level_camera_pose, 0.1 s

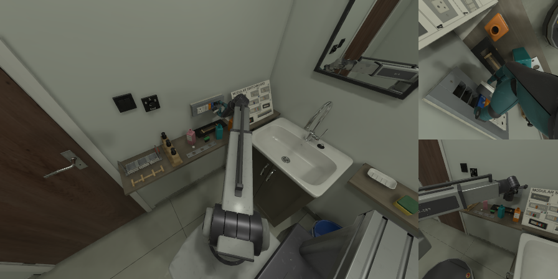R 63 567 857, -71 13 69, 6 99 -13, 40, tips 16 4 122, 15 83 123, 7 35 85, -9 31 74, -18 32 67. Base. Camera 770, 0 72 69, 100 0 0
R516642464429513569506599487040t500500500i500500500m500500500r500500500l500500500 B500500500

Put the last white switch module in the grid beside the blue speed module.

R516647464429503570500600496032t499507500i500501500m500501501r500501502l500500501
